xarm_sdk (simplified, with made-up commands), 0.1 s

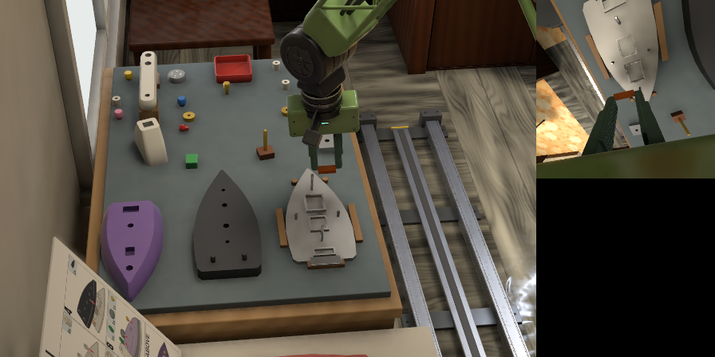R 764 -68 95, -4 -9 -100, 73 68 -9, 28. Base. Camera 49 839 1054, 52 -55 -65, -73 -68 0
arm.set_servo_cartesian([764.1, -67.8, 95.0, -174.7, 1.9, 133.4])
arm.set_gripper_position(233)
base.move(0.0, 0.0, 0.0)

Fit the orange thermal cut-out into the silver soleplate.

arm.set_servo_cartesian([739.6, -37.8, 93.3, -175.8, -8.1, 134.5])
arm.set_gripper_position(167)
base.move(0.1, 0.0, 0.0)
